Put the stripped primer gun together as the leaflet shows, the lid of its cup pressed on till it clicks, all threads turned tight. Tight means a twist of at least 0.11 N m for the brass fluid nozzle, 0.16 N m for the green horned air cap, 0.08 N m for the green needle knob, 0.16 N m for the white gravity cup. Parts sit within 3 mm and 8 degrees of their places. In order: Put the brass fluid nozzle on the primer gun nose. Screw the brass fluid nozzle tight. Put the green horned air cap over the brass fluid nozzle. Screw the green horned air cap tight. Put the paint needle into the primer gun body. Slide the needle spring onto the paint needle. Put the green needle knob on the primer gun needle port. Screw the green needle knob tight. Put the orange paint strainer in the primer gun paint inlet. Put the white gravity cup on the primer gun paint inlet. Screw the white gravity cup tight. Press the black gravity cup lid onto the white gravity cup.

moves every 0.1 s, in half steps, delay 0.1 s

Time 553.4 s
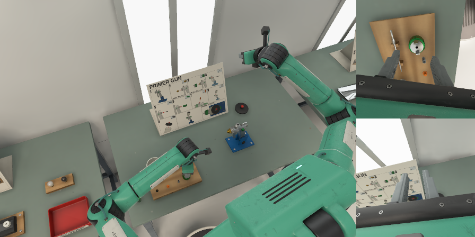C557 R570686452476564573595500532026e657695376 L508770354500600500508500400058e439719292

hold
hold
L501504498
L501512498
L499522497
L500532496e509518492
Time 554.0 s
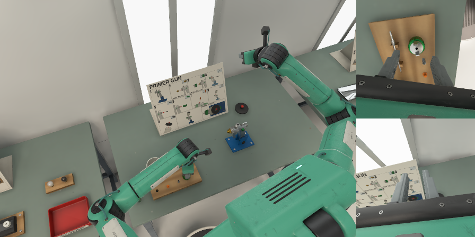C557 R570686452476564573595500532026e657695376 L509773353500600500508500400058e440720292

L500542496
L502546497
L500544496
L500536496
L499526497502500501500
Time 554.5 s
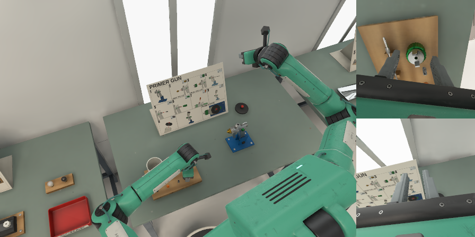C557 R570686452476564573595500532026e657695376 L509784353500600500508500400058e442725289

L501518498
hold
hold
L499498497500500500460
L498498496500500500460
